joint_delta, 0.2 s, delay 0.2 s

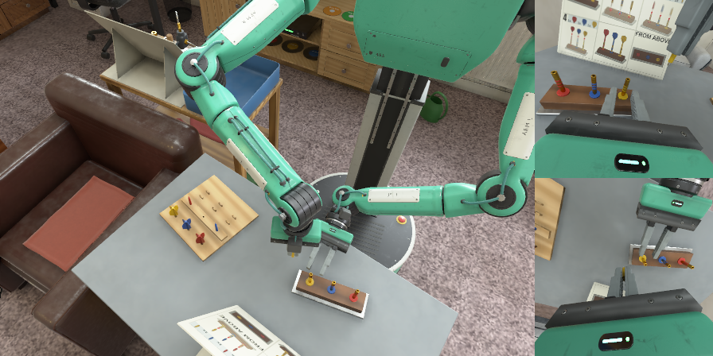R joints 68 30 -95 90 70 -74 -133, 583 -125 153, 1 0 -100, -28 96 0, 5. L joints 39 8 -102 75 -39 -74 -68, 564 -62 63, 96 -9 -26, -10 -100 0, 26. Torso joints 842. Base. Camera 992 -23 1012, -55 -23 -80, -39 92 0

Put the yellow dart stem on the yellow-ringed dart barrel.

R492415481424498524332495 L500500500501500499499500 B500500500
